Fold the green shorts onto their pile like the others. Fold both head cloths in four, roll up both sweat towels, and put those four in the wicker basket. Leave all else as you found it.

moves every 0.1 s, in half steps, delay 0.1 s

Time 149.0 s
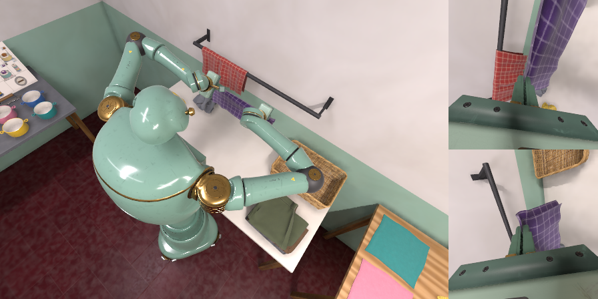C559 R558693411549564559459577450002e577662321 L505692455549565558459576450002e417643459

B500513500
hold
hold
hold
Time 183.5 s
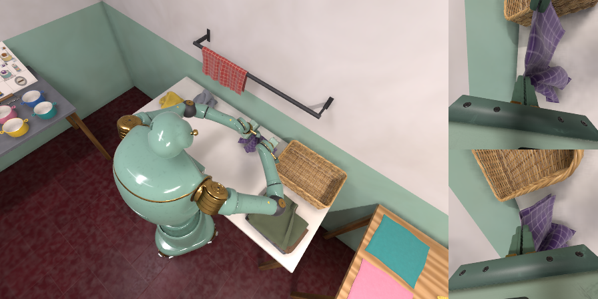C559 R586773421543573552443567453002e570736321 L567772445561573531442567454002e463720444

R461444507490492511500 L457446501491492509500e481458533
R454444511490492511500 L452444502492492512500e479456532
R453450514490492511500 L450448506491492513500e477462529
R452458516489492512500 L448456510490492511500
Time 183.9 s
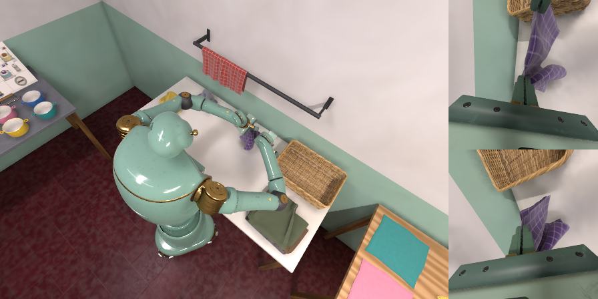C559 R579762423536579550441561447002e571732325 L559762445555578530441561447002e460714450

R451468518489492512500 L447466511490492511500
R449478521490494511500 L445476515490492511500
R446484522491494509500 L444482519490494511500
R442484527491496509500 L440486521490496511500
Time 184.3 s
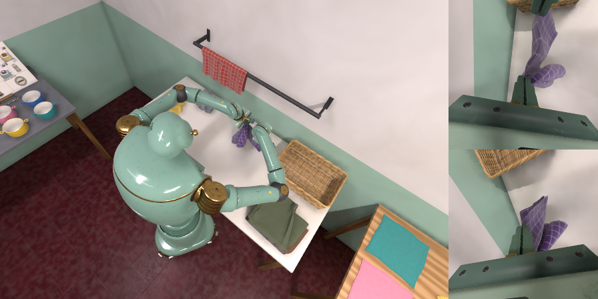C559 R567755427525586545439550438002e571727337 L546754448546585527440552439002e451707458

R440486530491496509500 L436486524491496509500
R438488534492496507500 L432486528491496509500
R435488535492496507500 L431488530490496511500
R435490535491496509500 L433490531490496511500
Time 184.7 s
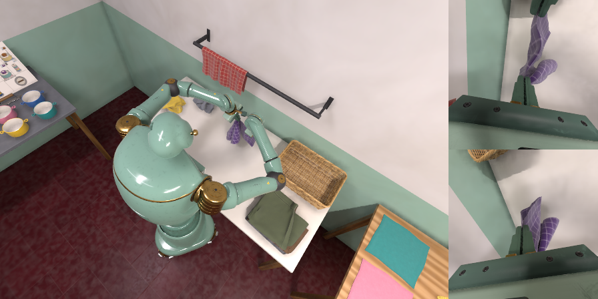C559 R555753433519589541439543434002e569724346 L534752453541589523439545435002e442705463

R435492535491494509500 L432492533491494509500
R434494534492494507500 L430494532491494509500
R435496532492496507500 L431496530489496508500
R437498531494498508500 L433498531491498509500
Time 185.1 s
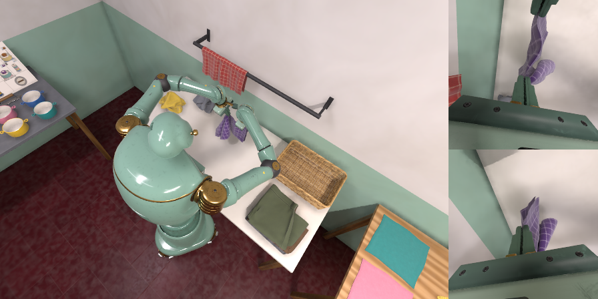C559 R539751442512593534439534428002e561719362 L517750461533593517439535429002e426702469

R439502532494498508500 L435502532491498509500
R440504530495500506500 L438504529492498507500
R440506530496500504500 L438508529493500505500
R440510530493500505500 L436510528493500505500
